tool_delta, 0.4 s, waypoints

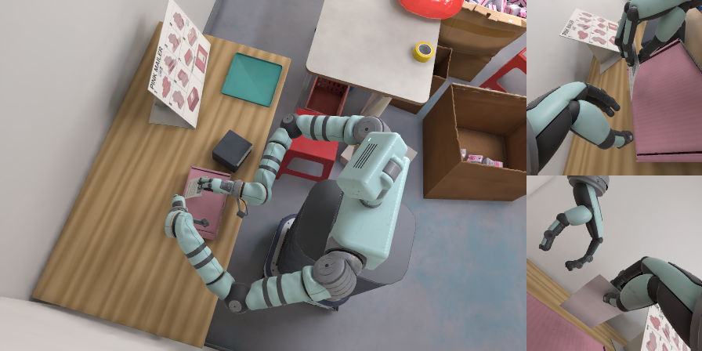R -97 1411 478, -74 65 15, -63 -76 18, 0, tips 13 37 104, 18 45 105, 4 47 104. L -160 1417 397, 0 100 0, 27 0 -96, 36, tips 13 -16 104, 18 -64 105, 3 -64 105. Base. Camera 2380, 8 93 35, 100 -8 0

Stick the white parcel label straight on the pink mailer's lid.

R499485508500500500500t501508497i499492497m500497499 L500500500500500500501t500500500i500500500m500500500 B500500500
